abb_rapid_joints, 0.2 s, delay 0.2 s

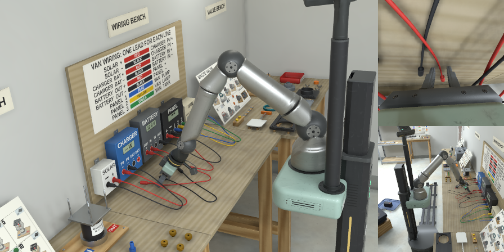R joints -21 43 1 112 36 -12 -26, 608 190 19, 57 9 -82, -16 99 0, 28. Torso joints 489. Base. Camera -273 1567 951, 43 -81 -39, -90 -44 -8
MoveAbsJ [-20.6,42.9,0.6,112.2,36.1,-12.2,-25.7], vmax, fine, tool0;
g_MoveTo 27.9;
Set_torso [488.7];
Set_base [0.0,0.0,0.0];

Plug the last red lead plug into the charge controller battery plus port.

MoveAbsJ [-22.4,44.2,-2.2,108.4,37.5,-8.9,-26.4], vmax, fine, tool0;
